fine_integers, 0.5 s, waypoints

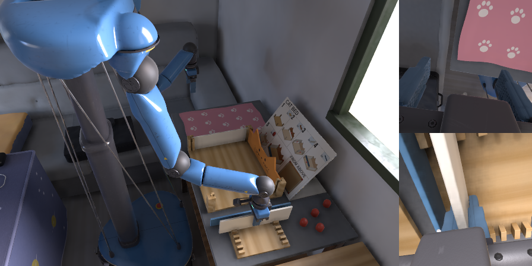R 445 -397 54, 0 0 -100, -4 -100 0, 12. L 378 426 202, 0 0 -100, 0 -100 0, 94. Base. Camera 68 -931 1082, 19 72 -67, 97 -26 0
44488,-39663,5412,31373,-613,-33,1183,37803,42643,20225,-31393,-18,-62,9400,0,0,0

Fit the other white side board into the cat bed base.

44791,-35773,14491,31392,-510,336,0,37781,42660,20231,-31394,-18,-69,9400,12,13,1
